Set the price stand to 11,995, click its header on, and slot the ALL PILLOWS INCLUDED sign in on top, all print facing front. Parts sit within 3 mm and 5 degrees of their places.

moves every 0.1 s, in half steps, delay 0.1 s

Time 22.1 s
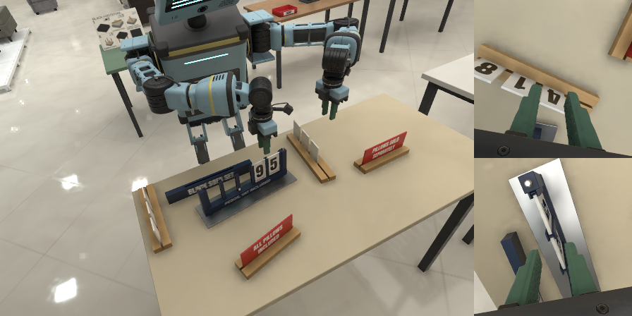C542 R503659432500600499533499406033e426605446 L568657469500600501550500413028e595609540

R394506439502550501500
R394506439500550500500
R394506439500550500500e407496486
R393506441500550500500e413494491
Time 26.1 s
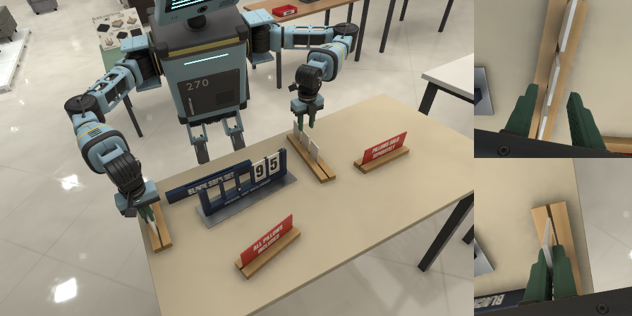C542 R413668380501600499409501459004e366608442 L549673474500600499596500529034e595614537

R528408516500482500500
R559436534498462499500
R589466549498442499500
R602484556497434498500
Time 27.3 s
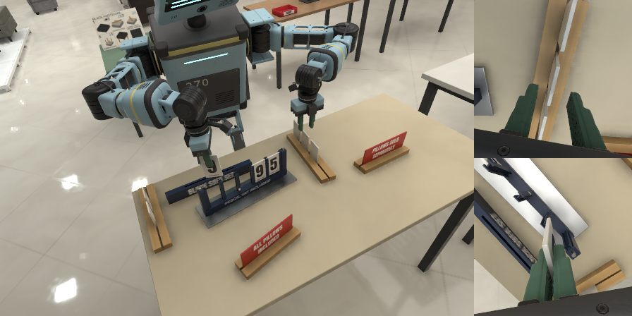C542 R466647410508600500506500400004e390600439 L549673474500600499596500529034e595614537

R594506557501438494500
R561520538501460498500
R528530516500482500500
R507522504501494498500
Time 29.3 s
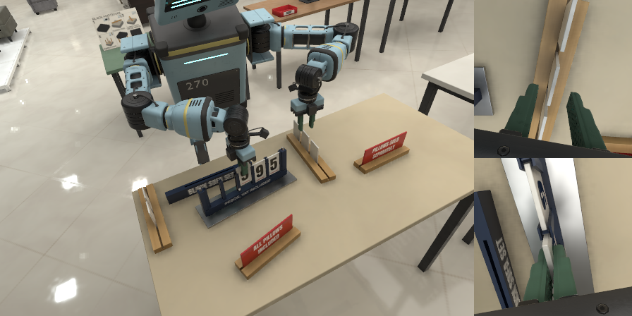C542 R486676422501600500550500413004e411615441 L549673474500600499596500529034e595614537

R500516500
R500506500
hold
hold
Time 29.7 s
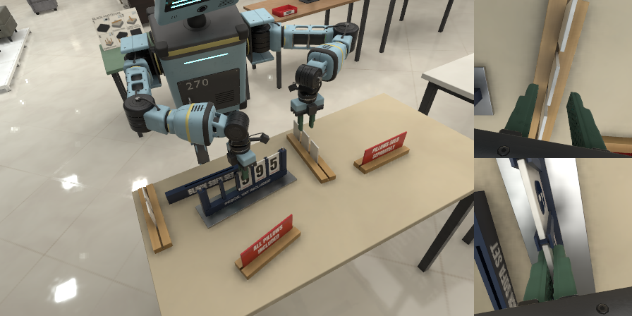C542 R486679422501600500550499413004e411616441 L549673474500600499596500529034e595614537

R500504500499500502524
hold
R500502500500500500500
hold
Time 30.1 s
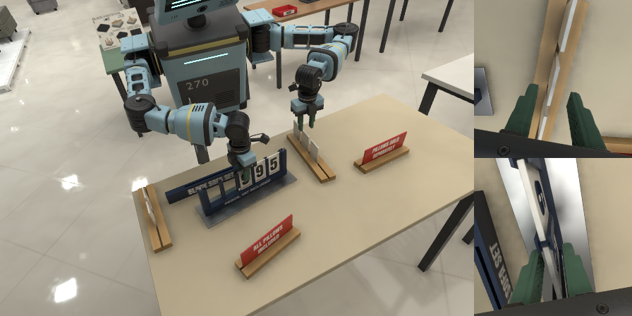C542 R486680422500600499550499413028e412616441 L549673474500600499596500529034e595614537

R500488500 L500508500
R500472500 L501524498
R500446500 L501542498
R498420499e495452497 L500556500500498500500
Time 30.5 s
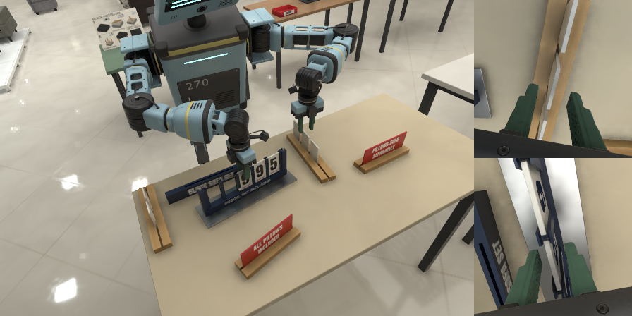C542 R486676423501600500550499413028e411615441 L549676474500600499596500529034e595615537

R479418497500512500500e475448495 L500554500
R441436494500532500500 L500540500
R409462489500550500506 L500524500500500500466
R389492489500558500500
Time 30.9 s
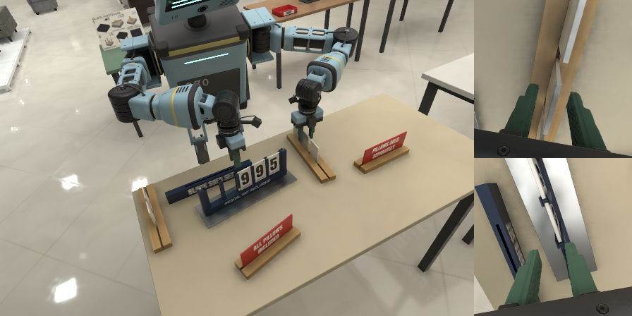C542 R478660422501600499535499406029e404605439 L549687474500600499595500530034e594618536

R382508488500562500500
R381512487502564501500
R381512490502564501500 L500500500
R381512489500566500500
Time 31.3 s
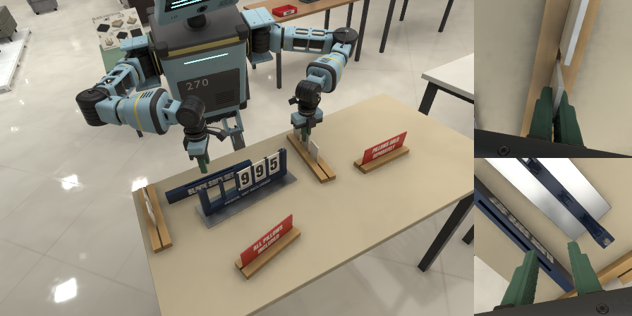C542 R449661419501600499482499402034e374605440 L549687474500600499595500530004e594619536

R382512488500566500500e397500531
R380512488502564501500
R381510489502562501500 L500492500
R382512488500564500500 L500478500
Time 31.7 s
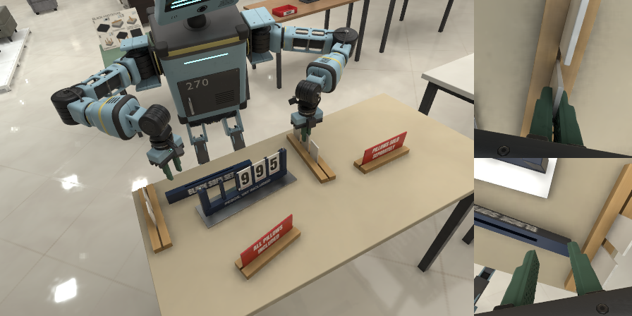C542 R426664416501600499442500418034e357606446 L549687474500600499595500530004e594619536

R385516487500562500500 L500456500
R389522489500560500500 L500434500
R414530492502546501500 L500416500
R454536496502524501500 L500404500e501464498
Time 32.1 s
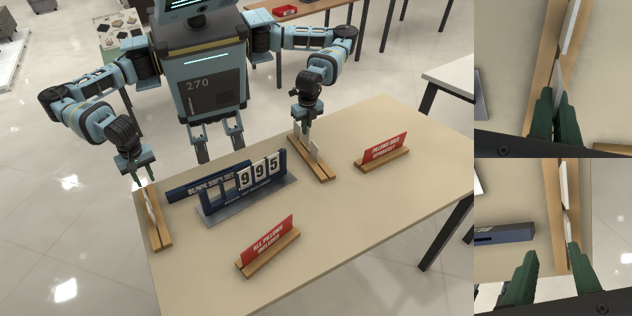C542 R401668414501600499412500453034e339608457 L549675474500600499595500530004e594616537

R483530497499510502500e493502505 L495400493503504499500e497460485
R497514498 L484402484503510499500
L461422468503520499500
L431456447503534499500
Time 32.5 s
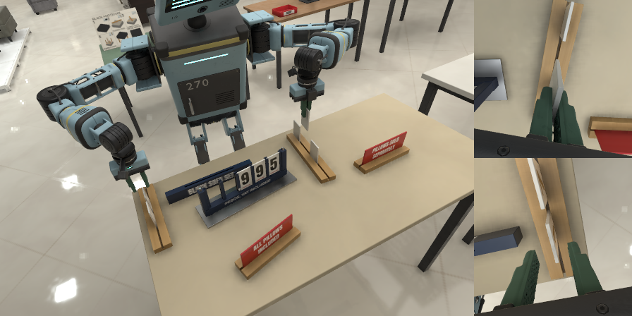C542 R398672414500600499408500460034e336610459 L545652471500600500597500522004e593607530

L413480431504544500500
L405490425504548500500e441488385
R500500500 L405494425503548499500e431488391
L404496426502548501500e423492398
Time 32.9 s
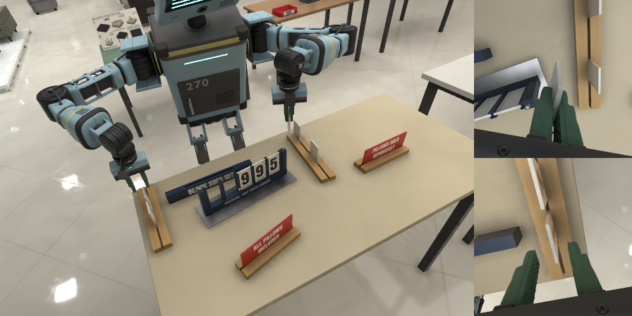C542 R398673413500600499409500460034e336610459 L527649457501600503600499492004e584605511

L404496426502548501500e414494404
L405494425503548499500e406492414
L405494425503548499500e400490422
L407496426501548498500
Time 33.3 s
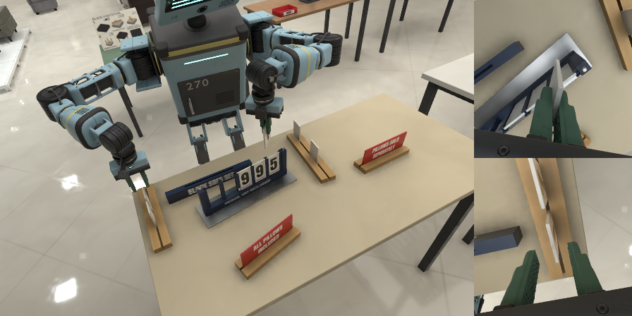C542 R398672413500600499409500459034e336609459 L503648439503600506588500453004e560603485

L407498426501548498500
L408494424501548498500
L409498425501546498500
L415500431499544497500
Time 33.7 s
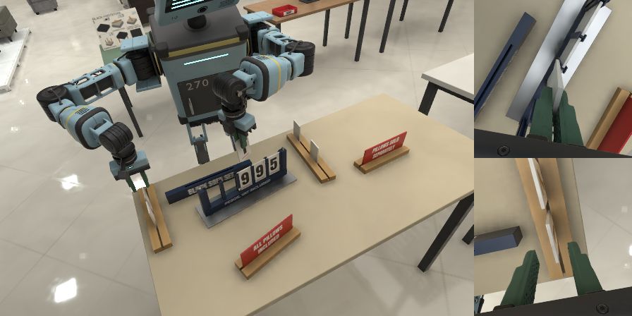C542 R398673413500600499409500459034e336610459 L485647424506600507569501427004e540602476

L430508441499536497500
L459524463497522498500e431504492
L484532484498510499500e475508499
L500520493
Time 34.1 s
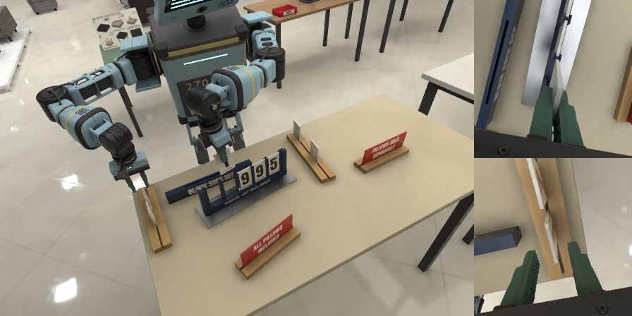C542 R397673413500600499409500459034e336610459 L472651414509599505550500413004e516603471

hold
hold
hold
L501506503499500502500
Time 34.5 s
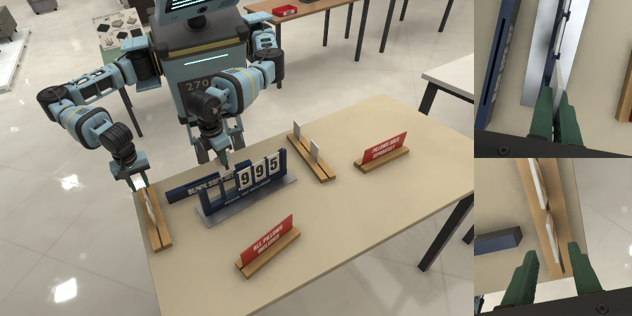C542 R398673413500600499409500459034e336610459 L472652414509599505550500413004e515603471

L501510505
L502510504499500502500
L500510500
L495514497
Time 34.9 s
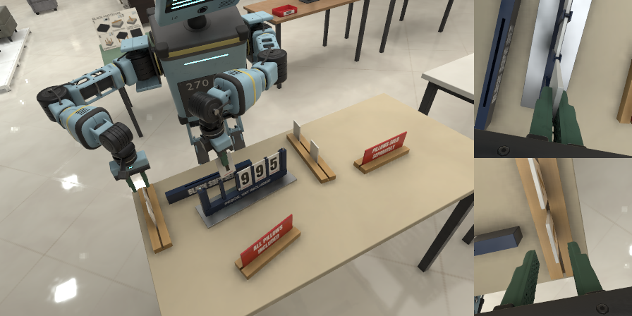C542 R398673413500600499409500459034e336610459 L473654415508600504550500413004e518604471

L493518496499500502500
L500524500493500508500
L507530504491500516500
L504542505494500515500
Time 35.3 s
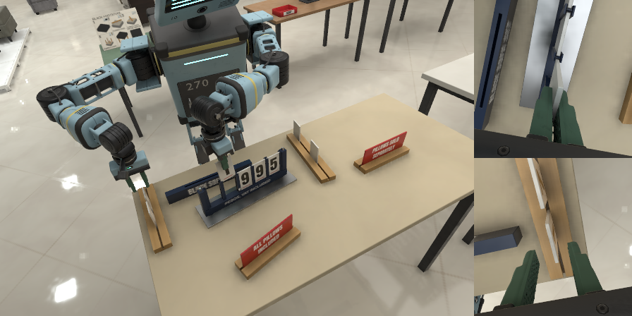C542 R397673413500600499409500459034e336610459 L472658414505600501550499413004e519606471

L502550501496500507500
L500560500
L499564502
L500556500499500502500
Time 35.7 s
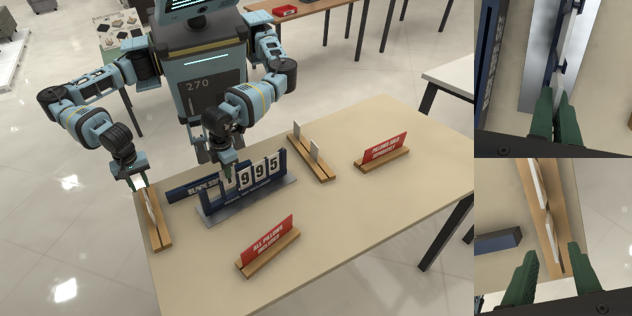C542 R397673413500600499409500459034e336610459 L473670415500600499550499413004e526613472

L500544500e499518502
L499530502
L497516501
L497508501
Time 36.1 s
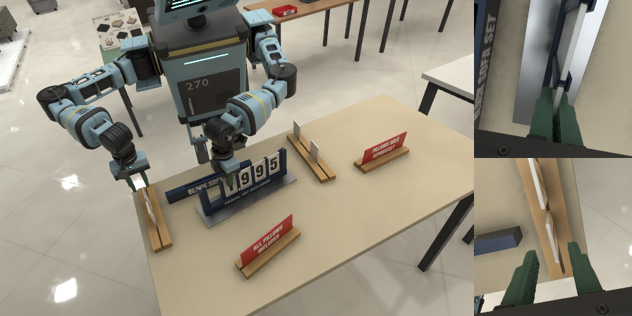C542 R398673413500600499409500459034e336610459 L473679415499600498550499413004e525618472

hold
hold
L499502502500500500524
hold
hold
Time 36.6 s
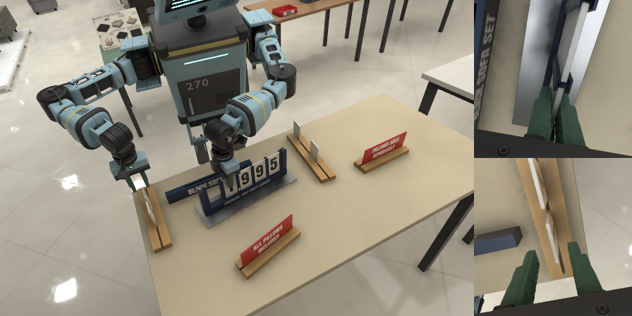C542 R398673413500600499409500459034e336610459 L473679415500600499550499413021e525619472

hold
L501500498
hold
R500510500 L500488500
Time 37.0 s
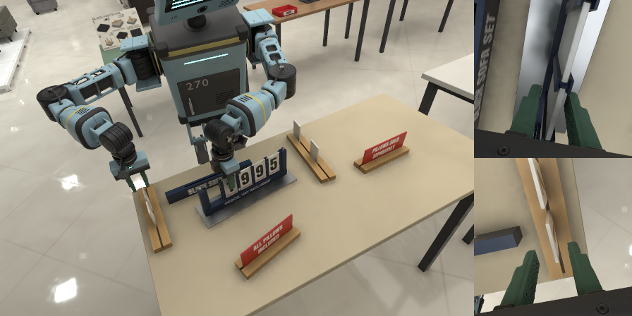C542 R398673413500600499409500459034e336610459 L473679415499600499550499413028e525619472

R500524500 L500468500
R502542501503498499500 L503442499
R502556501 L505416499
R500554500 L529416505500508500500
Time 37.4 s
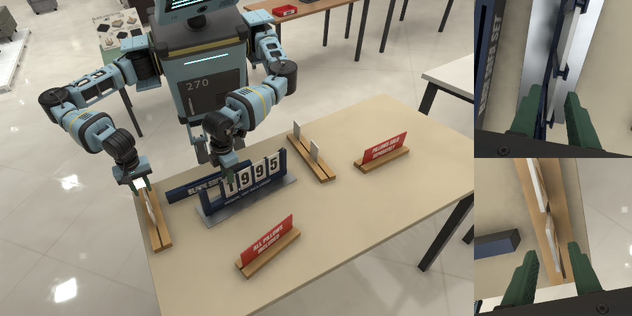C542 R398681413500600500409500459034e337613459 L474667415499600498550499413028e526613472

R499542502 L568440514500520500500e568464514
R502524501500500500466 L602468519500530500512e593478526
R503508499 L616490523500534500500e600494535
L622502524502536501500e599504541
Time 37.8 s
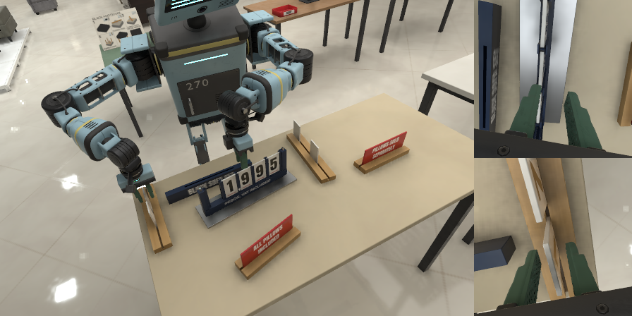C542 R398687413500600500409500459023e337615458 L490658418499600498535498406035e539608475

L622510524503536499500e591508546
L622504524501536498500e585504549
L622504524501536498500e577502554
L622506524503538499500e571504557
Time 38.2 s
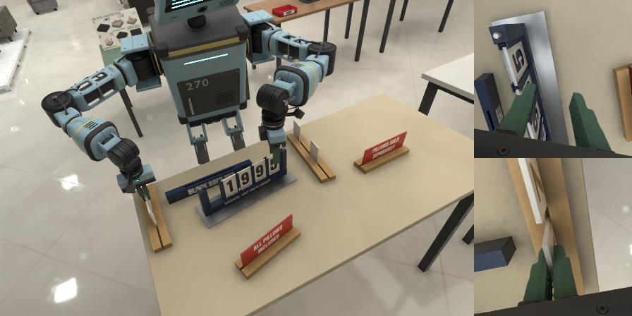C542 R398687413500600500409501459004e337615458 L517660423499600498508498400040e560609485

R500500500 L621504521502538501500e563502555
R499494502 L622508524500536500500e559504557
R500478500 L620504523500536500500e551502555
R501454498 L622502524501536498500e544500553
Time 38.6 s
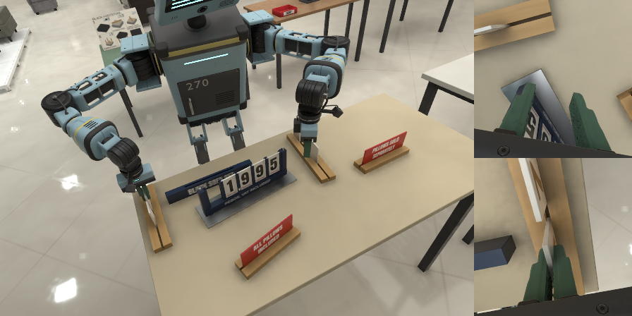C542 R398685413501600500409501459004e337614458 L547661429499600499476499403040e577610501

R500434500 L622506524501536498500e538502550
R503414499500498500500 L623504522500538500500e533502547
R505406499500496500500 L622508524500538500500e527502541
R526408494498480499500 L622506524499536497500
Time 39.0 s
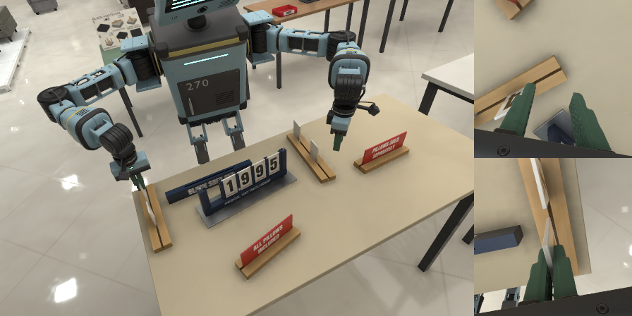C542 R398670414501600500409501458004e336610459 L571662434499600500453499412040e583610509

R560428493498454499500 L621506521499536497500
R584450491498434499500 L621510521500536500500
R595462488498428496500e564478456 L617512521500536500500
R598470487499424495500 L594522517501530498500
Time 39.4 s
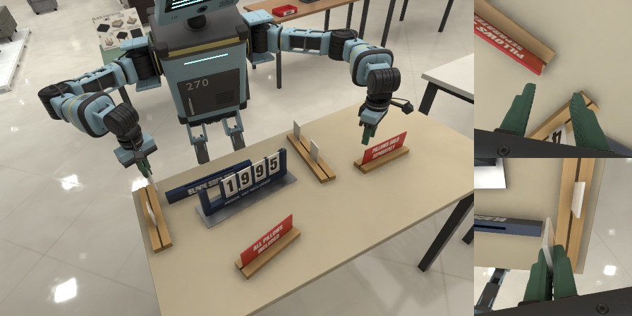C542 R415655412503600499436501423004e347603451 L601664440499600500429499430040e587611516

R597472489498424496500 L552532509499516497500
R597474489497424494500 L520530502499508497500
R597474489499424495500 L504516500
R597472491499424495500 L500504500500500500500
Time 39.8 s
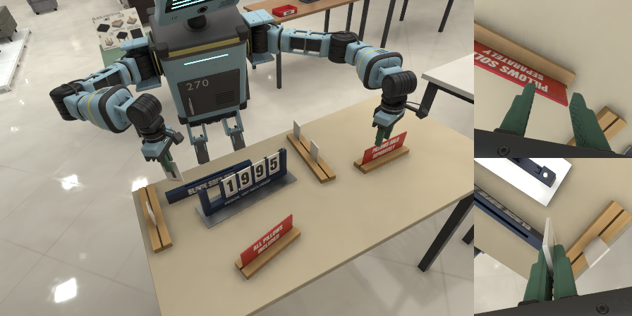C542 R433649409506600500482501402004e359602445 L608669441500600500423500436040e587613515

R597472491499426495500
R590484492501430494500
R580506493501436494500 L498500499
R558526496500454496500
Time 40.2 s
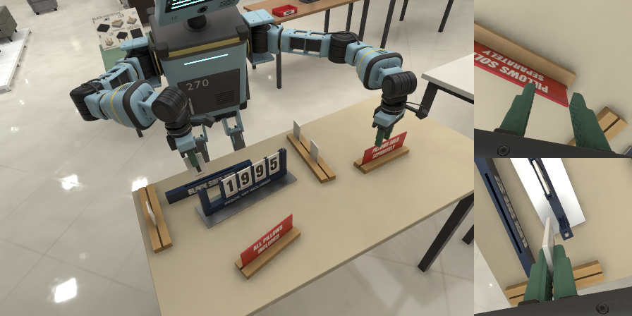C542 R454645408509599504536501407004e378601440 L608669441500600500424500436040e587614515

R526538499498478499500e525512496
R505532499
hold
hold
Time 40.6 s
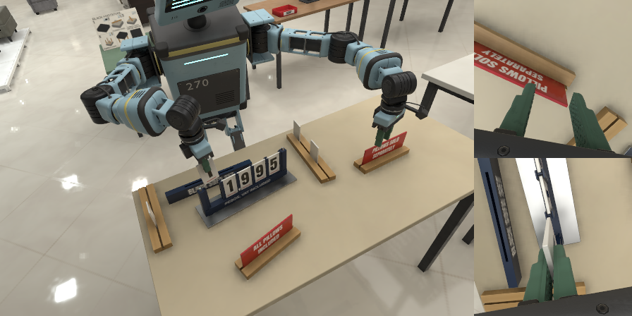C542 R459652407510599505550499413004e385603438 L608669441500600500424500436040e587613515

R500500500
hold
R500508500
R500518500
R498524499502500501500
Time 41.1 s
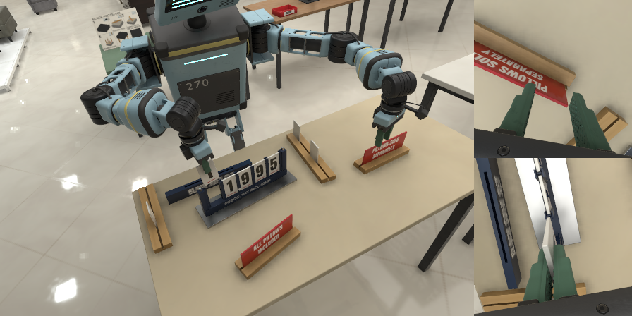C542 R459654407510599505550499413004e385605438 L608669441500600500424500436040e587614515

R495522497
R498522499498500503500
R503524502493500512500
R507534504491500516500
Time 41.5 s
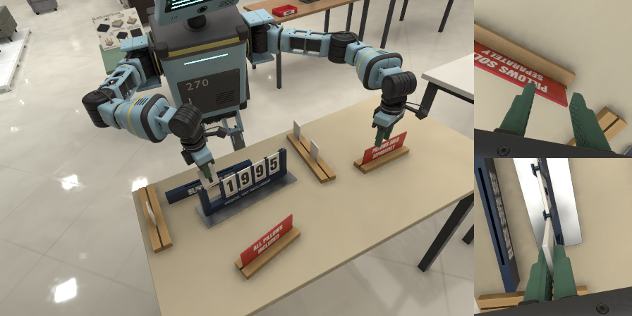C542 R459658407507600504550500413004e385606438 L608669441500600500424500436040e587614515

R505546503494500510500
R501558503497500505500
R499564502
R501560503
